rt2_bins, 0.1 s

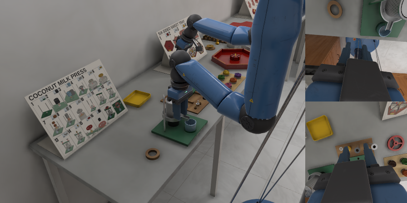R 715 -142 210, 42 6 -91, 15 -99 0, 41. L 380 200 182, 0 0 -100, 10 -99 0, 31. Base. Camera -210 829 788, 65 -54 -54, -67 -74 -6

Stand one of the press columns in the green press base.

0 127 128 122 128 128 128 145 128 128 128 128 128 128 171 128 128 128
